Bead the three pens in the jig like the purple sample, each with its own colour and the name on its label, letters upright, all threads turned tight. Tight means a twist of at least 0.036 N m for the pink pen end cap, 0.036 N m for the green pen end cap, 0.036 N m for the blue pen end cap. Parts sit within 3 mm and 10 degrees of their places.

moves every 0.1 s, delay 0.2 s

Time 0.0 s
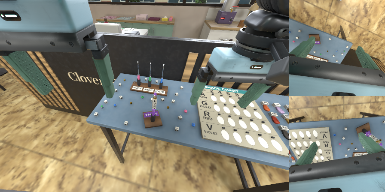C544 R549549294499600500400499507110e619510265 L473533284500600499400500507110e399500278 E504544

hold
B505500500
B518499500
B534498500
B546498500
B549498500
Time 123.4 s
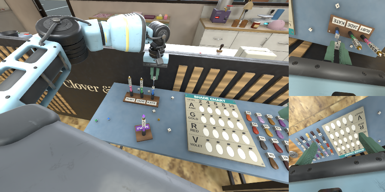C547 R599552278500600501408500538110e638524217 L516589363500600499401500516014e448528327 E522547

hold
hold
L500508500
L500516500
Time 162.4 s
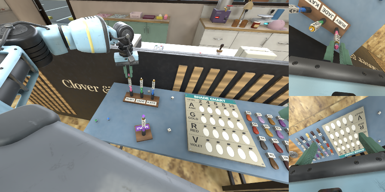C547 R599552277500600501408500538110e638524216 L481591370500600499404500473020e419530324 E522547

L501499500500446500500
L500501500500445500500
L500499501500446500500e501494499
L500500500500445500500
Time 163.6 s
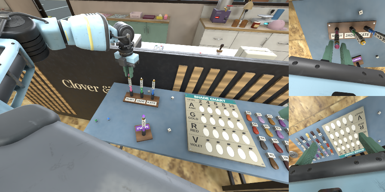C547 R599552277500600501408500538110e638524216 L481591370500600500593500463020e420525323 E522547

L500500500500446500500
L500501500500445500500
L500500500500446500500e504491499
L500500500500446500500
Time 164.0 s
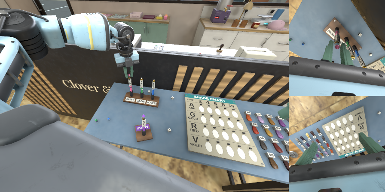C547 R599553278500600501408500538110e638524217 L481591370500600500584500554020e421523323 E522547

L500499500500445500500
L501499500500445500500
L500500500500453500490
L500500500500493500500
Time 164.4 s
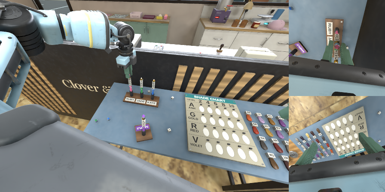C547 R599552277500600501408500538110e638524216 L481591370500600500527500596020e422520323 E522547

L500500500500533500500
L500500500500551500500
L500500500500554500497e497504500
L500500500500554500500
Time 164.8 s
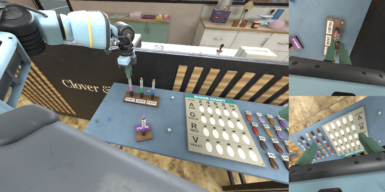C547 R599552277500600501408500538110e638524216 L482591370500600500534500594012e422520323 E522547

L500501500500555500500
L500501500500555500500
L499501500500554500500
L499501500500555500500e499504501
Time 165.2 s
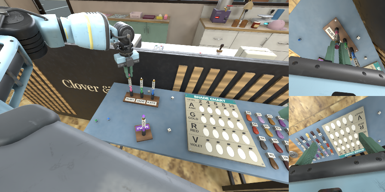C547 R599552277500600501408500538110e638524216 L482591370500600500592500538012e421523323 E522547

L500501500500554500500
L500501500500554500500
L499501500500555500500
L499501500500555500500e499502500
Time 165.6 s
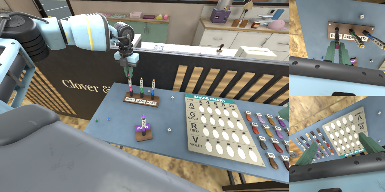C547 R599552277500600501408500538110e638524217 L482591370500600500591500458012e420525324 E522547

L500501500500555500500
L500501500500554500500
L499501500500554500500
L499501500500555500500
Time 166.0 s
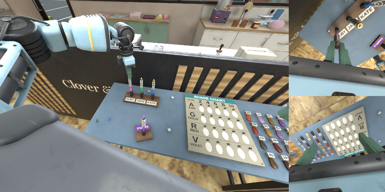C547 R599553278500600501408500538110e638524217 L482591370500600500530500404012e420527324 E522547

L500501500500555500500e499502500
L500501500500555500500
L500501500500554500500
L499501500500554500500
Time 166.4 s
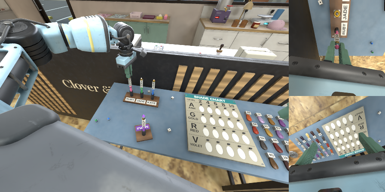C547 R599553278500600501408500538110e638524216 L482591370500600500449500414012e420529324 E522547

L499501500500554500500e499502500
L499501500500555500500
L500501500500555500500
L500501500500555500500
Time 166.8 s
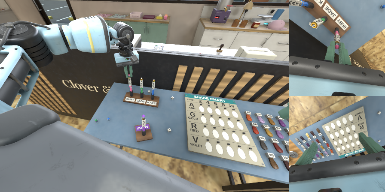C547 R599552277500600501408500538110e638524216 L482591370500600500402500479012e419530324 E522547

L499501500501551500500e500502501
L499501500500531500500
hold
hold
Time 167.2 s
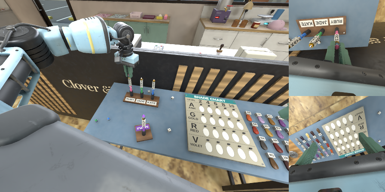C547 R599552277500600501408500538110e638524216 L482591370500600500415500553012e419532324 E522547

hold
L500501500500477501508
L500501500500454501500
L500500500500446500500e500495499
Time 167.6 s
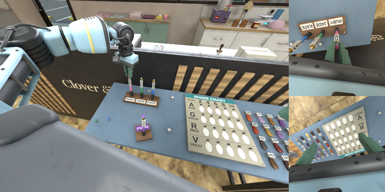C547 R599552277500600501408500538110e638524216 L482591370500600500415500552013e419532324 E522547

L500499500500445499500
L500499500500444500500
L500500500500445500500
L500500500500446500500e500495499
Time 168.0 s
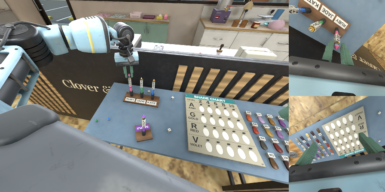C547 R599552277500600501408500538110e638524216 L481591370500600500404500474020e419530324 E522547

L500500500500445500500
L500499500500446500500
L500500500500445500500
L500500500500445500500e501494499
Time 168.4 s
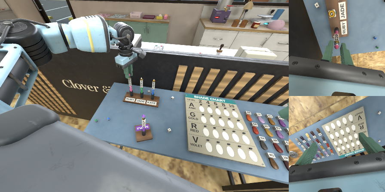C547 R599552277500600501408500538110e638524216 L481591370500600500464500407020e420529324 E522547

L501500500500445500500
L501500500500446500500
L500501500500445500500
L500500500500445500500e501494499
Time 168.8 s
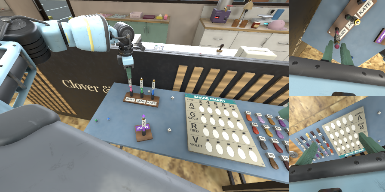C547 R599552277500600501408500538110e638524216 L482591370500600500544500410020e420527324 E522547

L500500500500445500500
L500499500500446500500
L500499500500445500500
L500500500500445500500e502494499
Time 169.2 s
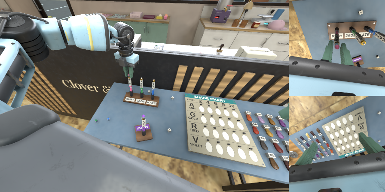C547 R599552277500600501408500538110e638524216 L481591370500600500593500463020e420525323 E522547

L500500500500446500500
L500500500500445500500
L500501499500446500500e502494499
L500500500500445500500
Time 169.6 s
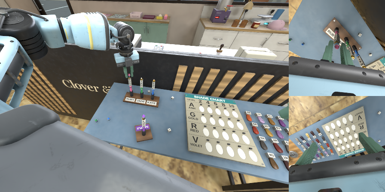C547 R599552277500600501408500538110e638524216 L481591370500600500585500553020e421523323 E522547

L500499500500445500500
L500500500500446500500
L500500500500454500489e504493499
L500500500500492500500
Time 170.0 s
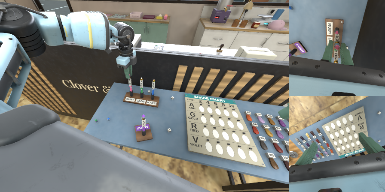C547 R599552277500600501408500538110e638524216 L481591370500600500527500596020e422521323 E522547

L500500500500532500500
L500500500499551500500
L500500500500554500500
L500500499500555500500e499503501
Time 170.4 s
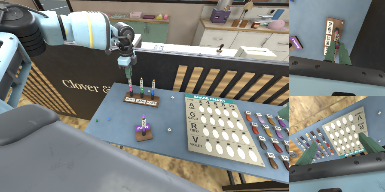C547 R599553278500600501408500538110e638524216 L482591370500600500533500594012e422520323 E522547

L500500499500555500500
L500501500500555500500
L500501500500554500500
L500501499500555500500
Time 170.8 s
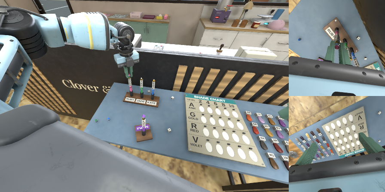C547 R599552277500600501408500538110e638524216 L481591370500600500592500539012e421522323 E522547

L500501499500555500500
L499501500500554500500e499504501
L499501500500554500500
L499501499500555500500
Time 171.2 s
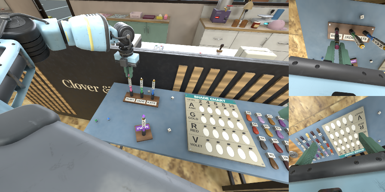C547 R599552277500600501408500538110e638524216 L482591370500600500591500458012e420526323 E522547

L499501500500556500500
L499501500500555501500e500502500
L499501500500555501500
L499501500500554500500
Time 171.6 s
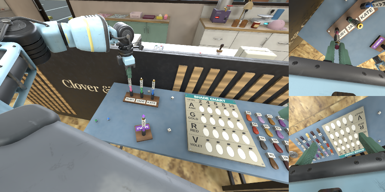C547 R599552277500600501408500538110e638524216 L482591370500600500530500404012e420528324 E522547

L499501500500554500500
L499501500500555500500e499501500
L499501500500555500500
L499501500500554501500
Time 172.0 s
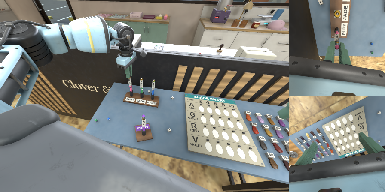C547 R599553278500600501408500538110e638524216 L482591370500600500441500419012e419529324 E522547

L499501500500555501500
L499501500500554500500
L499501500500554500500e499501500
L500501500500555500500
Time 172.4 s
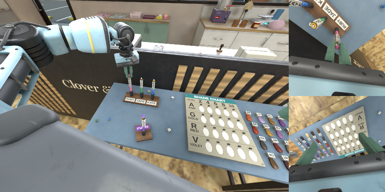C547 R599552277500600501408500538110e638524216 L482591370500600500402500479012e419531324 E522547

L500501500500551500500
L499501500500531500500
L499501500500511500500
hold
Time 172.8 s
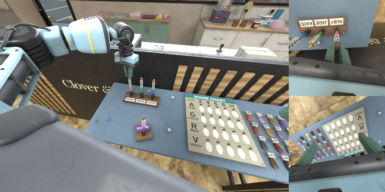C547 R599552277500600501408500538110e638524216 L481591370500600500415500552012e419532324 E522547

hold
L500501500500476500510
L500501500500453500508
L500500500500445500500e502494500
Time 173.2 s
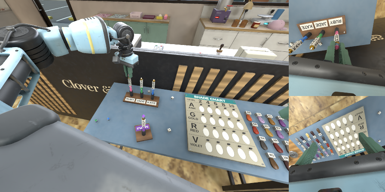C547 R599552277500600501408500538110e638524216 L481591370500600500415500552012e419532324 E522547

L501499500500445500500
L501499500500446500500
L500500500500446500500
L500500501500445500500e501495499
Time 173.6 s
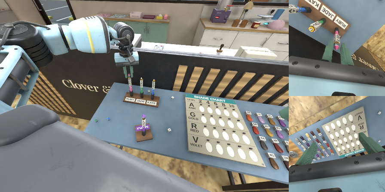C547 R599552277500600501408500538110e638524216 L482591370500600500407500463020e419530324 E522547

L500500501500445500500
L500499500500445500500
L500501499500445500500
L500500500500446500500e500495499
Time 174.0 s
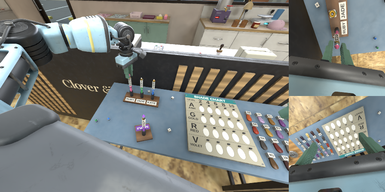C547 R599552278500600501408500538110e638524216 L482591370500600500455500410020e420529324 E522547

L500500500500445500500
L500499500500446500500
L500499500500446500500
L500500500500445500500e500494498
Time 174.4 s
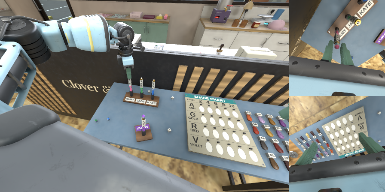C547 R599552277500600501408500538110e638524216 L481591370500600499536500407020e420527324 E522547

L501500500500445500500
L501500500500445500500
L500501500500446500500
L500500500500446500500e502493499
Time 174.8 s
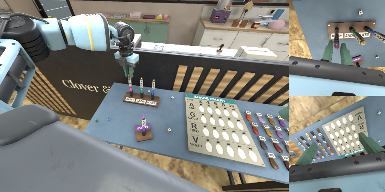C547 R599552277500600501408500538110e638524216 L482591370500600500593500464020e420525324 E522547

L500500500500445500500
L500500500500446500500
L500500500500445500500
L500499500500446500500e503493499
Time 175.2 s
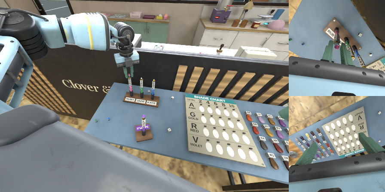C547 R599552277500600501408500538110e638524216 L481591370500600500584500554020e421523323 E522547

L500500500500446500500
L500500500500445500500
L500500500499453500489
L500499500500492500500
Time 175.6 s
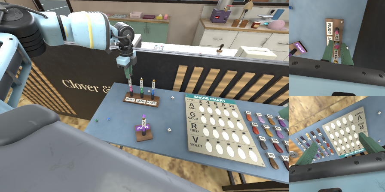C547 R599552277500600501408500538110e638524216 L481591370500600500517500599020e422521323 E522547

L500500500500533500500e500500500
L500501500500551500500
L500501500500555500500
L499501500500555500500
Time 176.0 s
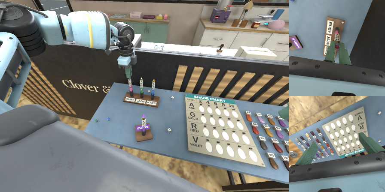C547 R599552278500600501408500538110e638524216 L482591370500600500542500591012e422521323 E522547

L500501500500555500500
L500501500500555500500
L500502500500554500500e499504501
L500502500501554500500
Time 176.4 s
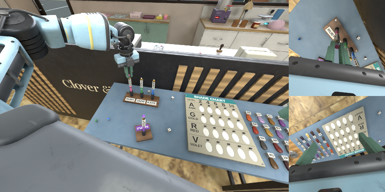C547 R599552278500600501408500538110e638524216 L482591370500600499592500539012e421523323 E522547

L500502500501555500500
L500502501500555500500
L500502500500555500500e500504501
L500502500500554500500
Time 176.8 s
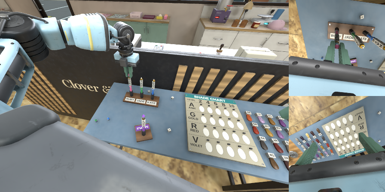C547 R599552277500600501408500538110e638524216 L482591370500600500591500458012e420525323 E522547

L500501500500555500500
L500501500500554500500
L500502500500554500500e500503501
L500501500500555500500
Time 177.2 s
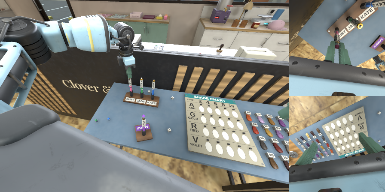C547 R599553278500600501408500538110e638524217 L482591370500600500530500405012e420527324 E522547

L500501500500555500500
L500501500500554500500
L500501500500555500500e500502500
L500501500500554500500
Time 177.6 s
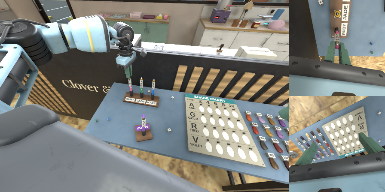C547 R599552277500600501408500538110e638524216 L482591370500600500450500414012e419529324 E522547

L500501500500555500500
L500501500500555500500
L500501500501555500500
L499501500501554500500e498502500
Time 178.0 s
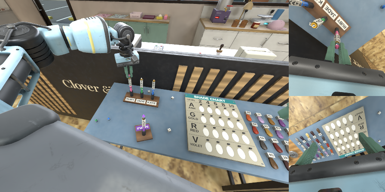C547 R599553278500600501408500538110e638524217 L482591370500600499402500479012e419531324 E522547

L499501500500551500500
L500501500500532500500
hold
L499501500500501501500
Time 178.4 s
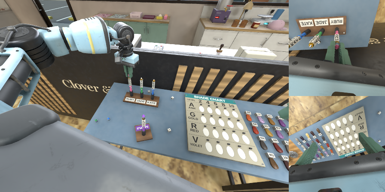C547 R599552277500600501408500538110e638524216 L482591370500600500416500555012e419532324 E522547

hold
L500501500500500500500
L499501500500496500508
L499501500500477500500
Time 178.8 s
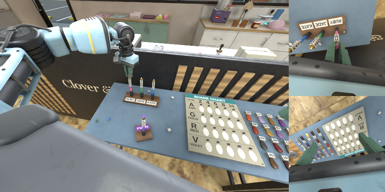C547 R599552277500600501408500538110e638524216 L482591370500600500417500556012e419532324 E522547

L500501500500457500500e500495499
L501500500500447500500
L501499500500446499500
L500500500500446499500
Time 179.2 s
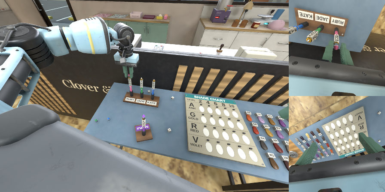C547 R599552277500600501408500538110e638524216 L481592370499600500401499515020e419531324 E522547

L500500500500446500500e500496499
L500499500500446500500
L500499500500446500500
L500500500500445500500e501495499
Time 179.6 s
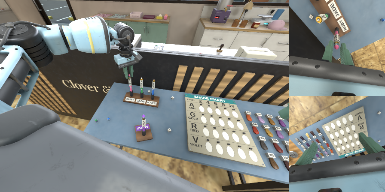C547 R599552277500600501408500538110e638524216 L482591370500600500428500430020e419530324 E522547

L500500500500445500500
L500500500500446500500
L500501500500447500500
L501499500500446499500e500494499
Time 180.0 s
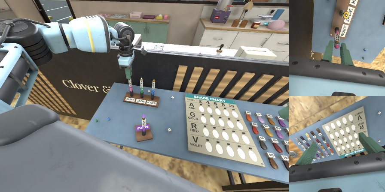C547 R599553278500600501408500538110e638524217 L482592370499600500493500400020e420529324 E522547

L501499500500446499500
L500500500500447500500
L500500500500453500490
L500500500500491500500
